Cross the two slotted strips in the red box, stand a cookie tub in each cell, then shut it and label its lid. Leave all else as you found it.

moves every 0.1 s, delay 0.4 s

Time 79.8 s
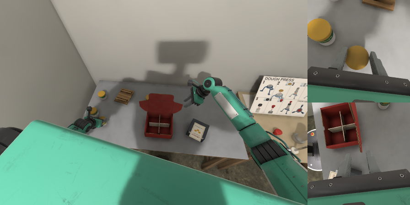C556 R548676367452587504509500600034e605626276 L408715362514577563597503474052e375631249

L502507496497500498496
hold
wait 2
L501507496498500497506
hold
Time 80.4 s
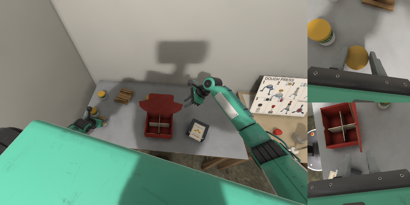C556 R548676367452587504509500600034e605626276 L408715362514577563597503474050e375631249

hold
hold
hold
hold
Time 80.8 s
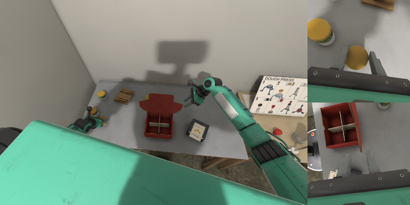C556 R548676367452587504509500600034e604626276 L408715362515577563597502474049e375631249

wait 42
L500498491498500499510
L498490487498500499531
L498489491
hold
hold
hold
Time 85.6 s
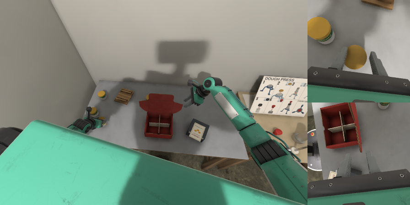C556 R548676367452588504509500600034e605626275 L408715360515577562597502474063e374630248

hold
hold
L496500496500500499500
L492502495
